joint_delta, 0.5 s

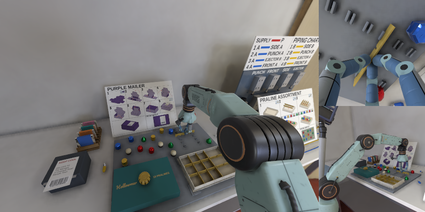R joints -6 30 61 -1 77 -11, 591 60 896, -1 0 -100, 96 29 0, 4, tips 0 -11 147, 8 6 148, -8 6 147. Torso joints 96. Base. Camera 88 210 1367, 86 0 -51, 0 -100 0

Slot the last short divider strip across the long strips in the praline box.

R507464513501523415503t500519490i479487485m520488485 B500500500
